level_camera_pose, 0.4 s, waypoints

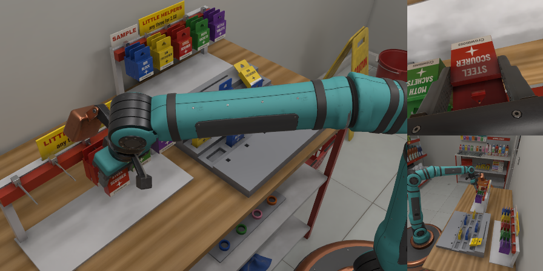R -179 673 606, -30 92 27, -69 0 -73, 57. Camera 854, 1 68 74, 100 -2 0
R455668401470592527431500427057

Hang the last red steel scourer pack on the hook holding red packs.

R456668402470592527431500427055
